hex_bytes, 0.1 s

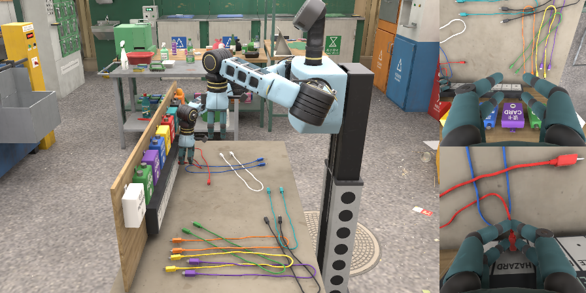R -155 749 1548, -6 100 0, -10 -1 -99, 0, tips 19 -8 127, 19 1 129, -19 10 130, -19 -11 130. L -13 450 1136, -2 100 0, -3 0 -100, 30, tips 19 23 131, 19 -23 131, -19 -23 131, -19 23 131. Base. Camera 1657, -1 40 92, 100 1 0

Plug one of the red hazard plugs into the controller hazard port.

8137FF7F8800800800FF7800800800800800800800800800800800800800800800800800800BAA800800800800800800800800800800800800800800800
